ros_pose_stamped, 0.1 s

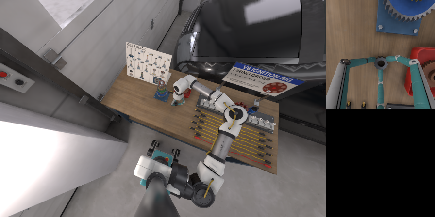R 585 51 12, 0 0 -100, 90 -43 0, 35, tips 0 -23 198, 22 13 199, -21 12 198. Camera 169 16 925, 33 13 -93, 35 -94 0
pose: {position: {x: 0.5846, y: 0.0509, z: 0.0117}, orientation: {x: 0.846, y: 0.533, z: -0.001, w: 0.001}}
gripper: {position: 0.0350}
thumb: {thumb_x: 0.0000, thumb_y: -0.0229, thumb_z: 0.1982}
index: {index_x: 0.0216, index_y: 0.0125, index_z: 0.1987}
middle: {middle_x: -0.0206, middle_y: 0.0121, middle_z: 0.1985}

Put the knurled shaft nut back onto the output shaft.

pose: {position: {x: 0.5843, y: 0.0506, z: 0.0166}, orientation: {x: 0.846, y: 0.533, z: 0.000, w: 0.000}}
gripper: {position: 0.0200}
thumb: {thumb_x: 0.0000, thumb_y: -0.0033, thumb_z: 0.1913}
index: {index_x: -0.0055, index_y: -0.0030, index_z: 0.1883}
middle: {middle_x: 0.0054, middle_y: -0.0034, middle_z: 0.1881}
